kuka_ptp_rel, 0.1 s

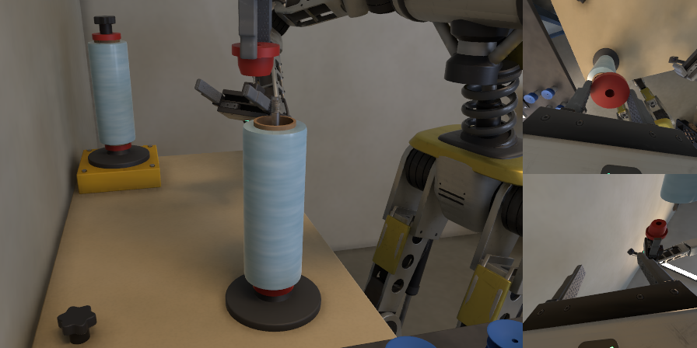R joints 61 66 -119 112 -101 -81 -26, 411 -218 289, 74 43 52, -50 87 0, 93. L joints 108 8 -90 74 -73 97 -156, 460 -13 389, 0 0 -100, -69 -72 0, 62. Torso joints 450. Base. Camera 787 581 470, -46 -81 -36, -87 49 0

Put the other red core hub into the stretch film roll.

R: PTP_REL {A1 -0.44, A2 3.19, A3 0.13, A4 0.27, A5 1.22, A6 0.75, A7 0.69}
L: PTP_REL {A1 -0.07, A2 0.22, A3 -0.02, A4 0.08, A5 -0.06, A6 0.00, A7 -0.15}
L: GRIP(47.8)
